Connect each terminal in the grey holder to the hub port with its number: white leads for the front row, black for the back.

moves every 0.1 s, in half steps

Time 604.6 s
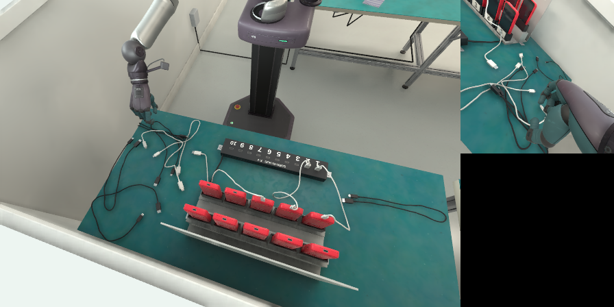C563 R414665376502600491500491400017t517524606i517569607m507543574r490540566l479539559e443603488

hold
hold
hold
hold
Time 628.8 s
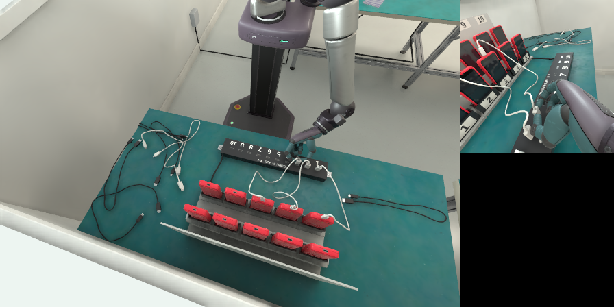C563 R549676328488564424402504518004t514533607i519559609m507545562r490543555l478542551e557566394

R494502501500484500500
R493502502500492500500
R493502502500500500500
R494502505500512500500
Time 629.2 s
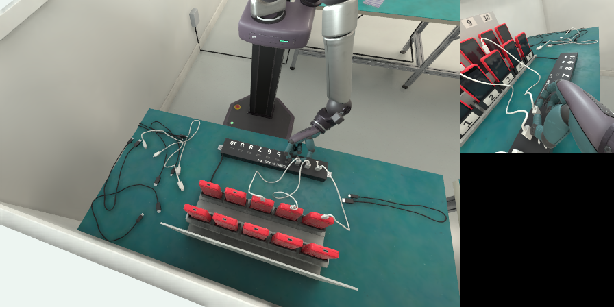C563 R549676328492564424401504514004t515533607i519559609m507545562r490543555l478542551e556565394

R495502506500520500500
R498502509500526500500
R501502508500526500500
R502502507500524500500
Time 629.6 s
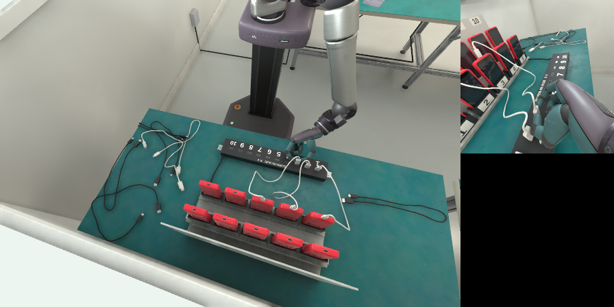C563 R549676329483564425404504526004t515533607i519559609m507545562r490543555l478542551e557567393

R504500505500518500500
R504500505500508500500
R503500502502498501500
R502500501502488501500t504518490
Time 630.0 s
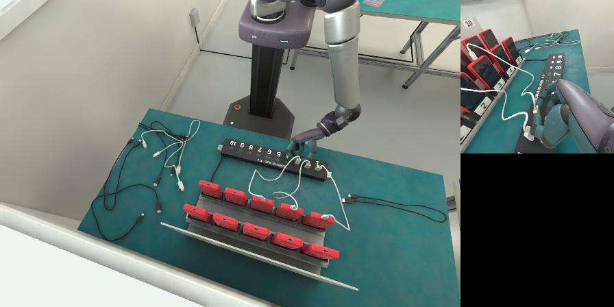C563 R549676329479564426405504530004t514533607i519559609m507545562r490543555l478542551e557569393

R501500498500482500500
R498502499500484500500
R496502502
R496502502
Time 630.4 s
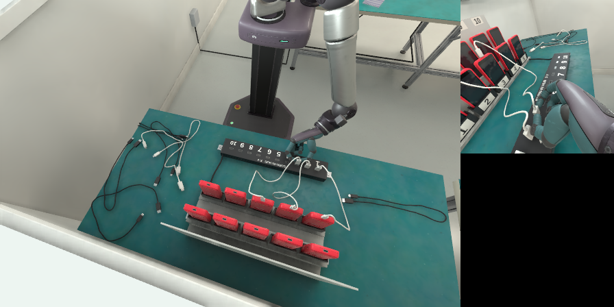C563 R549676329484564425403504523004t515533607i519559609m507545562r490543555l478542551e557567393

R496504502
hold
hold
hold
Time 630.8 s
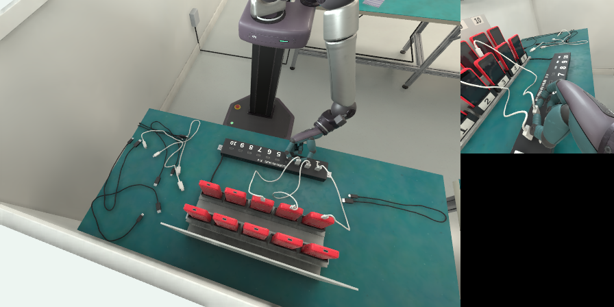C563 R549676329485564425403504523004t515533607i519559608m507545562r490543555l478542551e557567393

R500502500506498505500
R501504498510498510500
R501504498507494510500e516510502
R500506503500494507500
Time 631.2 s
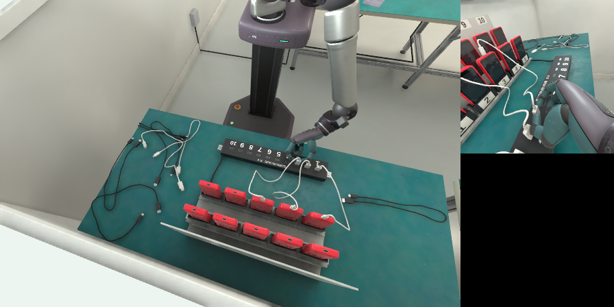C563 R549676328483566427402499521004t515533607i519559608m507545562r490543555l478542551e557568393

R499506504494496501500
R499508504494502495500
R498508503494510491500
R498508503498516489500
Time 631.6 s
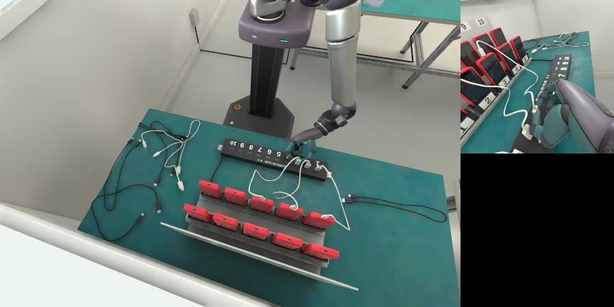C563 R549676329484564425403501522004t516532607i519559608m507545562r490543555l478542551e559568394

R497506500503522490500
R497506500507522490500
R498504499509520494500
R498504499511514496500
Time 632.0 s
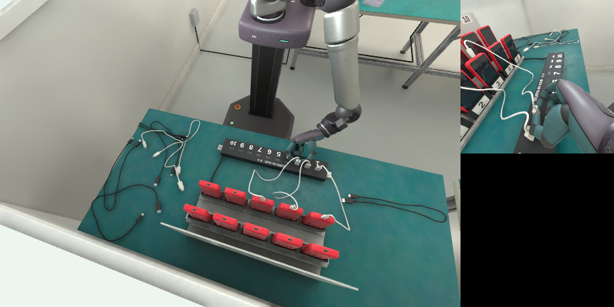C563 R549677329479567429406505533004t516532607i519559608m507545562r490543555l478542551e557569393

R498504499512508501500
R498504499509500504500
R500504500502490507500
R499506502495484506500
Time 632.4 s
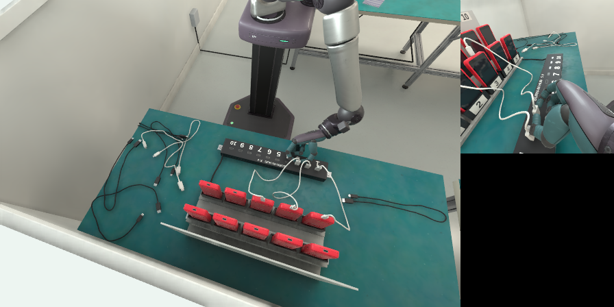C563 R549677328478569431405502532004t516532607i519559608m507545562r490543555l478542551e556569392

hold
hold
R498504503497496500500i503482488
hold
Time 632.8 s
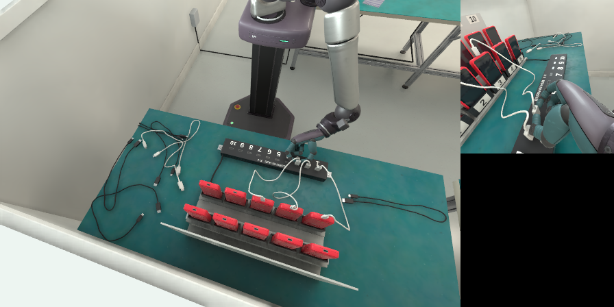C563 R549677329480567428404501528005t516532607i519559608m507545562r490543555l478542551e557569393

hold
hold
hold
R502506501502494504500
R504506501503488510500
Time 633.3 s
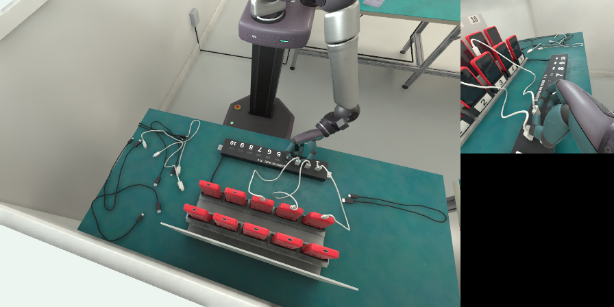C563 R549677329481567428404501526005t516532607i518559608m507545562r490543555l478542551e557569393

R504506501500484510500
R503508502495486506500
R502508504493492500500
R499508504492500494500
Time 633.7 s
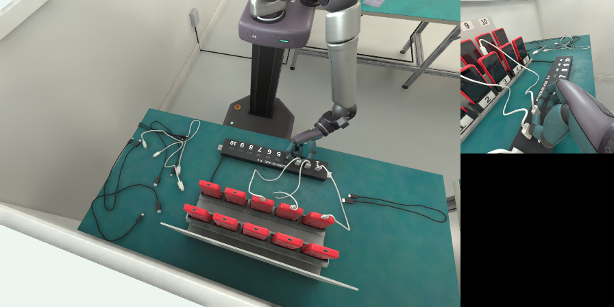C563 R549677329483565426402498520005t517532607i518558608m507545562r490543555l478542551e559569393

R500508503494510491500
R499508502497516488500
R500508500501522488500
R500508500506522489500
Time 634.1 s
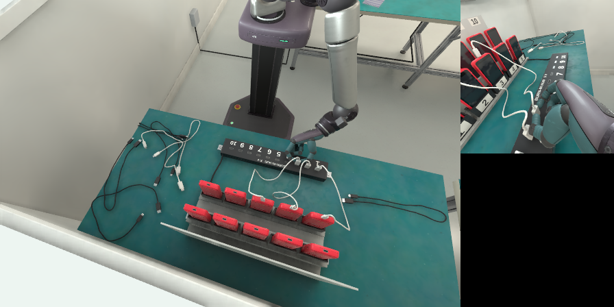C563 R549677329481564426404503528005t517532607i518559608m507545562r490543555l478542551e558569393

R500506500510520493500
R501506498511514496500
R501506498512508501500
R501506498509500504500
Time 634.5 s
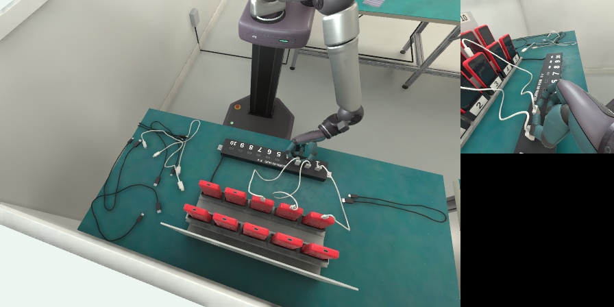C563 R549677329477568431406503535004t516532607i518559608m507545562r490543555l478542551e556570392

R502508501504492505500
R500508503496484505500
hold
hold
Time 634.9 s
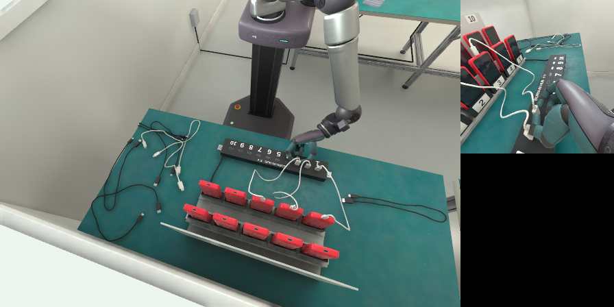C563 R549677329479567429404500529005t517532607i518559608m507545562r490543555l478542551e557570392

R502508501497496500500
hold
Rt501519488
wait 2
R499502502
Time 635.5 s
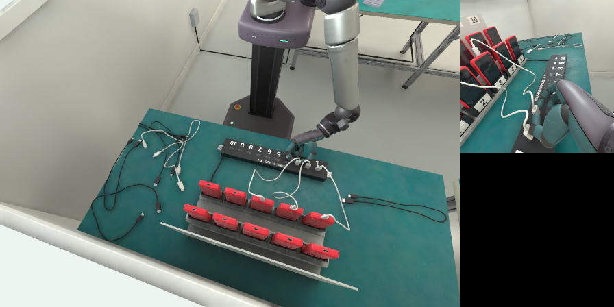C563 R549677329479566428404500528005t517532607i518559608m507545562r490543555l478542551e557570393

R499500502500502500500t500515492i503485492
Rt500505498i501494498
Rt500499500i500501500
R498500503t500496500i499503499
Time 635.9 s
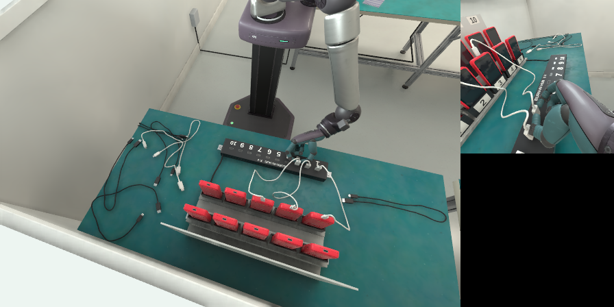C563 R549677328479567428404500528005t517532607i518559608m507545562r490543555l478542551e557570393

Rt500494500i499505499
Rt500493500i499508500m500499505r500498504l501498502
Ri499505500m500498507l500499503
Rt501496500m500499508r500498507l501498506
